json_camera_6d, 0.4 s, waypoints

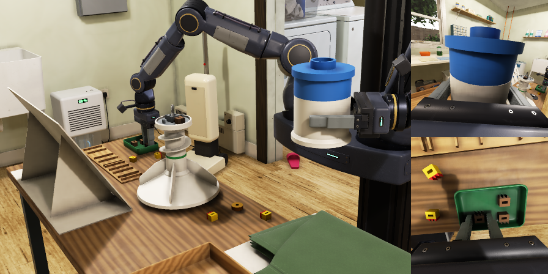R -203 20 1744, 5 94 34, -54 -26 80, 30. L 200 -46 889, -98 -1 17, 17 -34 93, 98. Base. Camera 1356, -5 -94 -34
{"right": {"position": [-0.203, 0.020, 1.744], "rotation": [-0.839, 0.221, -0.497, -0.542, -0.257, 0.800], "gripper": 0.030}, "left": {"position": [0.200, -0.046, 0.889], "rotation": [-0.054, -0.941, -0.335, 0.167, -0.339, 0.926], "gripper": 0.098}, "base": [0.000, 0.000, 0.000]}

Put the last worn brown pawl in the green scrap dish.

{"right": {"position": [-0.202, -0.012, 1.723], "rotation": [-0.855, 0.214, -0.472, -0.516, -0.263, 0.815], "gripper": 0.030}, "left": {"position": [0.200, -0.046, 0.889], "rotation": [-0.052, -0.941, -0.336, 0.167, -0.340, 0.926], "gripper": 0.088}, "base": [0.000, 0.000, 0.000]}
